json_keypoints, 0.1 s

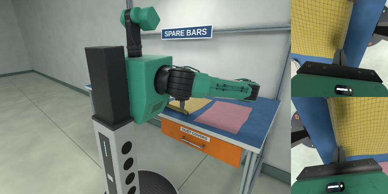R 419 -59 835, -3 1 -100, 100 -6 -3, 2. L 431 81 835, -4 0 -100, -100 6 4, 2. Base. Camera -492 -593 1332, 67 65 -36, 69 -73 -5
{"right": {"points": [422.7, -59.5, 954.5, 408.1, -58.1, 834.8, 430.3, -59.5, 834.2]}, "left": {"points": [435.6, 80.9, 955.1, 420.2, 81.9, 835.5, 442.4, 80.6, 834.7]}, "base": [0.0, 0.0, 0.000]}

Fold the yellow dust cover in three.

{"right": {"points": [438.3, -60.3, 973.5, 420.6, -59.0, 854.4, 440.5, -60.3, 853.1]}, "left": {"points": [451.2, 78.9, 974.0, 432.7, 80.9, 855.1, 452.6, 79.8, 853.6]}, "base": [-0.1, -0.1, 0.000]}
